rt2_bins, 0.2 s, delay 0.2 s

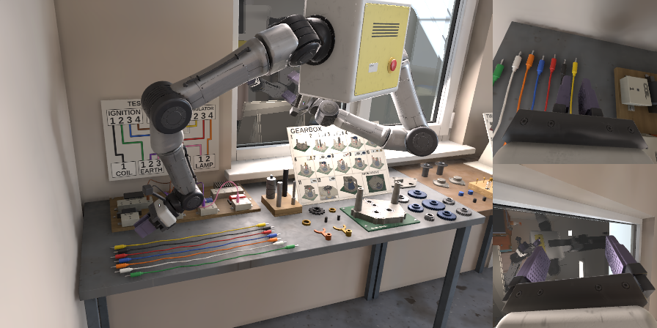R 283 -64 1185, 86 20 48, -52 38 76, 94. L 314 564 816, 37 75 -55, 90 -44 0, 17. Base. Camera -616 1082 1411, 65 -67 -35, -71 -70 3

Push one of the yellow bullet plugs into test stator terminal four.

0 128 128 128 128 128 128 0 132 137 126 128 128 128 209 128 128 128
